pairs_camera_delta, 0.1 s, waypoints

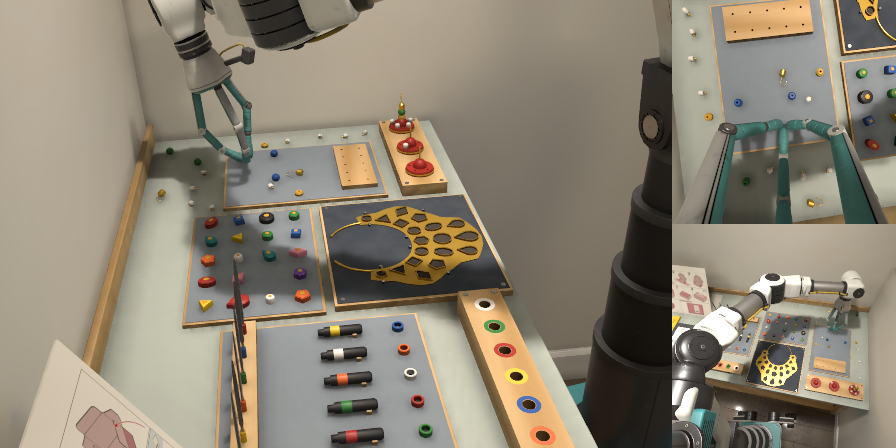R -167 -125 1367, 34 82 46, -50 58 -65, 3, tips 0 -9 199, 6 6 200, -6 2 199. Base. Camera 658, -4 -85 -53

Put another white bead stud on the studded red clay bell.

position x=+31 y=-8 z=+5 rotation rx=+2.3 ry=+10.1 rz=-1.8 grip=+1 thumb thumb_x=+0 thumb_y=+0 thumb_z=+0 index index_x=+0 index_y=+0 index_z=+0 middle middle_x=-1 middle_y=+1 middle_z=+0 | base forward=+0 left=+0 turn_left=-0.1
